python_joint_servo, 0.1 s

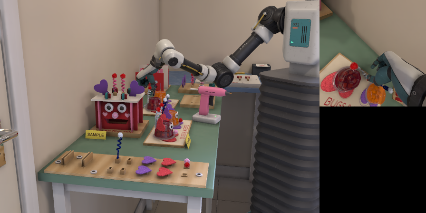R joints 28 26 88 -4 -95 35, 501 -478 76, -17 -6 -98, 68 -73 -7, 12, tips 15 28 125, 15 66 126, 6 43 74, -10 40 66, -21 39 60. Torso joints 360. Base. Camera 1346 811 434, -56 -78 -27, -81 58 0
arm.servo_j([0.495, 0.450, 1.540, -0.072, -1.665, 0.610])
arm.gripper.move(0.012)
arm.move_thumb(0.015, 0.028, 0.125)
arm.move_index(0.015, 0.066, 0.126)
arm.move_middle(0.006, 0.043, 0.074)
arm.move_ring(-0.010, 0.040, 0.066)
arm.move_little(-0.021, 0.039, 0.060)
torso.move(0.360)
base.move(0.000, 0.000, 0.000)

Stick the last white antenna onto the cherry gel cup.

arm.servo_j([0.501, 0.447, 1.529, -0.084, -1.673, 0.612])
arm.move_thumb(0.014, 0.029, 0.125)
